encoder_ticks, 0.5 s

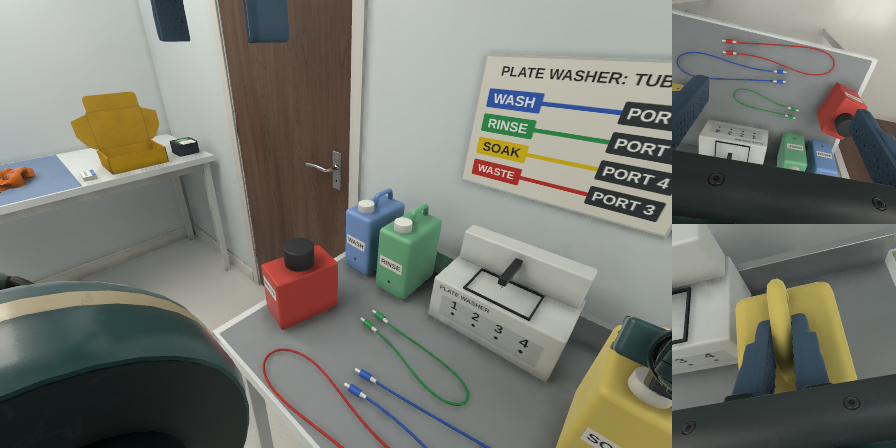R joints 80 21 -90 94 26 -74 -98, 619 -38 235, 81 1 -58, 2 -100 0, 14. L joints 23 147 22 98 -21 115 -155, 210 286 616, 0 0 -100, 0 100 0, 110. Torso joints 504. Base. Head 45 30. Camera 97 64 607, 61 61 -50, 71 -71 0
2957,2288,1022,3117,2349,1209,934,14,2307,3717,2295,3169,1809,3358,288,110,504,0,0,2048,2559,2388

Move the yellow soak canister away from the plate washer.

2942,2343,1019,3134,2331,1246,927,1,2316,3714,2293,3174,1810,3360,290,110,505,0,0,2048,2559,2388
